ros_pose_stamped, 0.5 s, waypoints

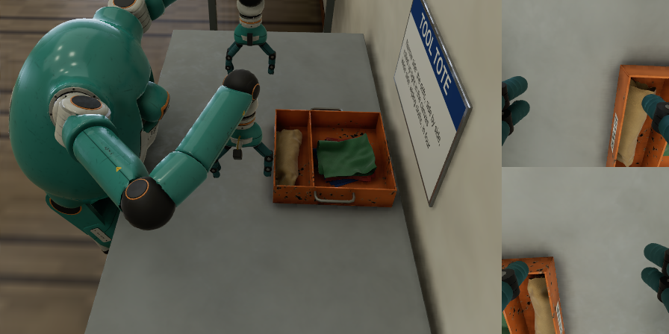R 408 -241 200, -1 -1 -100, -100 0 1, 100, tips 0 -59 146, 12 58 147, -12 58 147. L 409 168 202, 0 0 -100, 100 -1 0, 100, tips 0 59 145, 12 -57 147, -12 -58 147. Base. Camera 466 -1039 1022, -3 70 -71, 100 5 0
right_pose: {position: {x: 0.4078, y: -0.2407, z: 0.1998}, orientation: {x: 0.706, y: -0.709, z: 0.001, w: 0.005}}
right_gripper: {position: 0.1002}
right_thumb: {thumb_x: 0.0000, thumb_y: -0.0593, thumb_z: 0.1457}
right_index: {index_x: 0.0115, index_y: 0.0580, index_z: 0.1465}
right_middle: {middle_x: -0.0115, middle_y: 0.0580, middle_z: 0.1466}
left_pose: {position: {x: 0.4092, y: 0.1677, z: 0.2020}, orientation: {x: 0.711, y: 0.703, z: -0.001, w: 0.001}}
left_gripper: {position: 0.0995}
left_thumb: {thumb_x: 0.0000, thumb_y: 0.0590, thumb_z: 0.1453}
left_index: {index_x: 0.0115, index_y: -0.0574, index_z: 0.1466}
left_middle: {middle_x: -0.0115, middle_y: -0.0578, middle_z: 0.1467}
base: {forward: 0.0000, left: 0.0000, turn_left: 0.000}

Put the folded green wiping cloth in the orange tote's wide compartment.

finished: true
